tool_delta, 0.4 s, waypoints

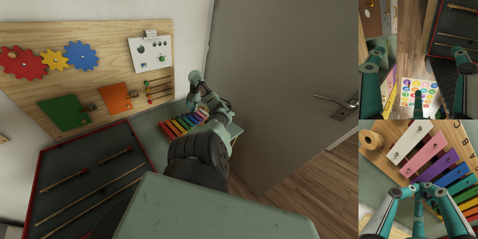R 97 516 692, 1 100 2, -60 2 -80, 0, tips 0 -5 146, 7 6 148, -7 5 148. L -566 300 -49, 0 100 0, 27 0 96, 142, tips 0 82 147, 71 -41 147, -71 -41 147. Base. Head -75 41. Camera 591, 0 66 75, 100 0 0

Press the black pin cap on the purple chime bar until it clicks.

R501501494498500501501t500506498i492493495m507496495 L501504500500500500500 B500500500 E501500
